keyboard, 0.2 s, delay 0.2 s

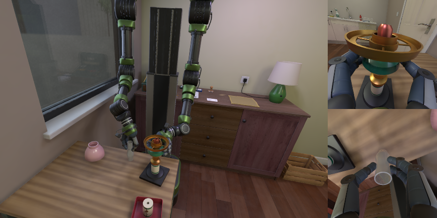R -155 575 734, 0 100 0, -83 0 56, 24, tips 0 -21 146, 12 19 147, -12 20 147. L -8 499 634, -36 4 -93, -93 -3 36, 67, tips 0 42 145, 12 -39 146, -12 -44 146. Base. Camera 1420, 2 41 91, 100 -6 0

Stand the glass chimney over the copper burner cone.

R> d1 r25 s1 x18 index 0 -1 0 middle 0 -2 0 L> x15
